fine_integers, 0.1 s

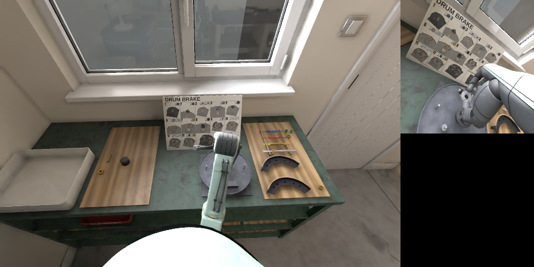R 537 -211 155, 1 0 -100, 92 -40 1, 12, tips 22 34 129, 24 76 131, 8 53 78, -13 51 69. Base. Head -14 48. Camera 107 -20 804, 65 -16 -74, -25 -97 0
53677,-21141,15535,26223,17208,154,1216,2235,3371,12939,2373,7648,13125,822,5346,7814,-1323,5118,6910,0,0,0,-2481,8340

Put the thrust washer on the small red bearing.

51328,-24564,14543,26732,16414,149,0,2233,3752,12796,2444,7177,12940,820,5297,7887,-1322,5126,6912,-2,0,-3,-2482,8340
